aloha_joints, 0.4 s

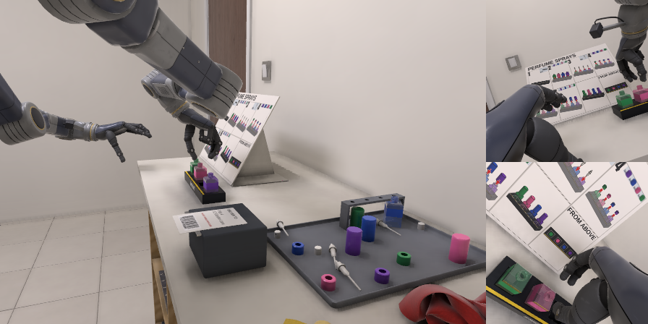R joints 5 62 -75 65 22 -106 93, 560 -92 937, -12 -14 -98, 70 -72 1, 33, tips 14 23 124, 23 71 125, 6 71 124, -10 43 56, -22 41 51. L joints 16 43 25 35 65 -91 -84, 604 200 928, 16 -73 -66, -57 48 -66, 96, tips 15 12 123, 21 -106 124, 4 -106 125, -13 -107 122, -28 -104 102. Torso joints 655. Base. Camera -263 -584 1149, 89 39 -24, 41 -91 1
[0.286, 0.746, 0.430, 0.613, 1.139, -1.580, -1.471, 1.00, 0.015, 0.012, 0.123, 0.021, -0.106, 0.124, 0.004, -0.106, 0.125, -0.013, -0.107, 0.122, -0.028, -0.104, 0.102, 0.092, 1.081, -1.309, 1.141, 0.387, -1.851, 1.623, 0.35, 0.014, 0.023, 0.124, 0.023, 0.071, 0.125, 0.006, 0.071, 0.124, -0.010, 0.043, 0.056, -0.022, 0.041, 0.051, 0.655, 0.000, 0.000, 0.000]

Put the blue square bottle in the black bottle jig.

[0.286, 0.746, 0.430, 0.615, 1.139, -1.581, -1.469, 1.00, 0.015, 0.012, 0.123, 0.021, -0.106, 0.124, 0.004, -0.106, 0.125, -0.013, -0.107, 0.122, -0.028, -0.104, 0.102, 0.479, 1.047, -1.376, 1.458, 0.355, -1.848, 1.514, 0.60, 0.015, 0.008, 0.124, 0.023, 0.086, 0.125, 0.006, 0.086, 0.125, -0.010, 0.041, 0.066, -0.021, 0.039, 0.058, 0.654, 0.000, 0.000, 0.000]
